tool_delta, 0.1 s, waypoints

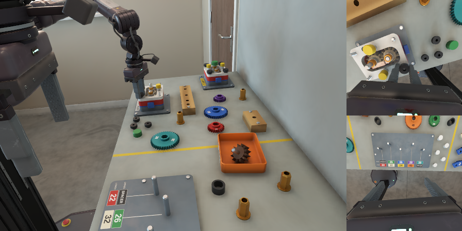R -180 156 253, 0 100 0, 14 0 -99, 110. L -172 384 887, 0 100 0, -38 0 -92, 25. Base. Camera 470, -4 49 87, 100 9 0

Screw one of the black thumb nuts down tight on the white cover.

R500500500500500500500 L501500500500500550492 B500500500
